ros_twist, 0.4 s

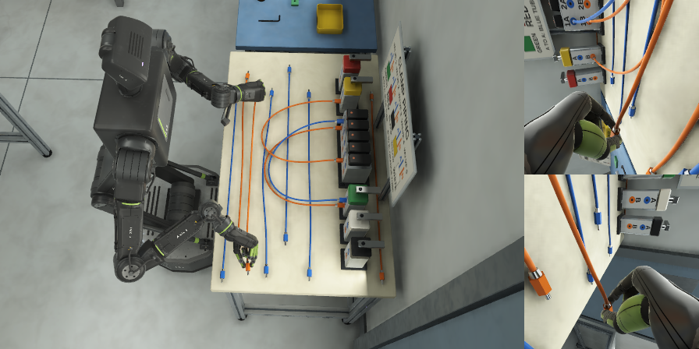R 365 -407 74, 9 -78 -61, 99 12 0, 2, tips 15 35 125, 16 59 126, 7 44 65, -10 41 58, -21 40 52. L 365 279 73, 9 79 -61, -99 13 1, 2, tips 15 -35 124, 16 -59 125, 7 -45 63, -10 -43 57, -22 -41 51. Base. Camera 449 -786 1607, -3 42 -91, 100 4 -1

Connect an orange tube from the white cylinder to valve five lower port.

right_twist: {linear: {x: 0.113, y: 0.013, z: 0.097}, angular: {x: -0.02, y: -0.01, z: 0.68}}
right_gripper: {position: 0.000}
right_thumb: {thumb_x: 0.003, thumb_y: 0.010, thumb_z: -0.006}
right_index: {index_x: 0.003, index_y: -0.009, index_z: -0.005}
right_middle: {middle_x: 0.000, middle_y: 0.003, middle_z: -0.004}
right_ring: {ring_x: -0.002, ring_y: 0.002, ring_z: -0.002}
right_little: {little_x: -0.001, little_y: 0.003, little_z: -0.003}
left_twist: {linear: {x: 0.114, y: -0.061, z: 0.096}, angular: {x: 0.00, y: 0.01, z: -0.66}}
left_gripper: {position: 0.000}
left_thumb: {thumb_x: 0.002, thumb_y: -0.005, thumb_z: -0.002}
left_index: {index_x: 0.003, index_y: 0.003, index_z: -0.003}
left_middle: {middle_x: 0.000, middle_y: 0.000, middle_z: 0.000}
left_ring: {ring_x: 0.000, ring_y: 0.000, ring_z: 0.000}
left_little: {little_x: -0.001, little_y: -0.002, little_z: -0.003}
cmd_vel: {linear: {x: 0.000, y: 0.000}, angular: {z: 0.000}}
